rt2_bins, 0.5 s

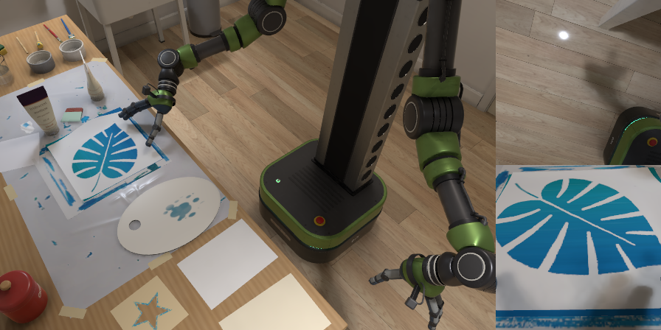R 657 -274 37, 87 2 -50, 6 -100 6, 126, tips 0 -75 146, 12 74 147, -12 74 147. L 431 592 27, 9 2 -100, 21 -98 0, 126, tips 0 75 145, 12 -74 147, -12 -74 147. Camera 912 640 918, -38 -51 -77, -79 61 -1

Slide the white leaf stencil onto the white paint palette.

0 132 129 123 130 118 128 0 128 128 128 128 128 128 128 128 128 128 127 128 128 128 128 0 128 128 128 128 128 128 128 128 128
